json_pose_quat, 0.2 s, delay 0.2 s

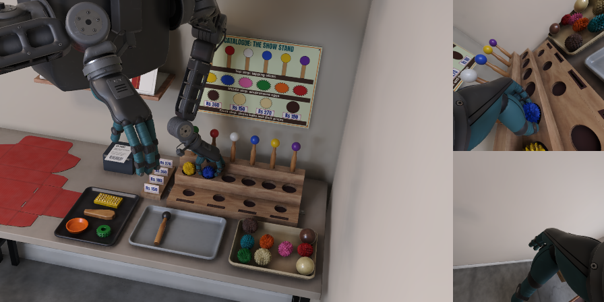R 422 -201 668, 0 0 -100, 100 0 0, 96, tips 15 -12 123, 21 106 124, 4 106 125, -13 107 122. L -64 437 89, -16 14 -98, -64 -77 0, 42, tips 15 -20 125, 22 -76 125, 4 -77 126, -10 -40 66. Base. Camera 1092 -641 1170, -60 60 -53, 68 73 7
{"right": {"position": [0.422, -0.201, 0.668], "rotation": [0.000, -0.707, -0.707, 0.000], "gripper": 0.096, "thumb": [0.015, -0.012, 0.123], "index": [0.021, 0.106, 0.124], "middle": [0.004, 0.106, 0.125], "ring": [-0.013, 0.107, 0.122]}, "left": {"position": [-0.064, 0.437, 0.089], "rotation": [0.036, -0.934, 0.341, 0.098], "gripper": 0.042, "thumb": [0.015, -0.020, 0.125], "index": [0.022, -0.076, 0.125], "middle": [0.004, -0.077, 0.126], "ring": [-0.010, -0.040, 0.066]}, "base": [0.000, 0.000, 0.000]}

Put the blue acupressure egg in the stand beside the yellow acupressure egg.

{"left": {"position": [-0.064, 0.441, 0.088], "gripper": 0.041, "index": [0.022, -0.075, 0.125], "middle": [0.004, -0.076, 0.126]}}
